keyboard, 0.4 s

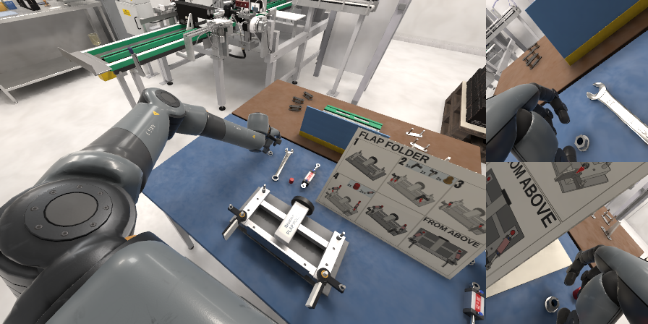R 710 621 160, 0 100 0, 11 0 99, 18, tips 17 22 108, 26 70 109, 6 44 75, -13 40 67. L 124 621 624, 0 100 0, -56 0 -83, 18, tips 17 -22 107, 26 -70 109, 6 -44 75, -13 -40 66. Base. Head 31 49. Camera 658, 0 76 66, 100 0 0

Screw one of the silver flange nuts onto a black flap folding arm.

R> x1 L> d1 f20 x1
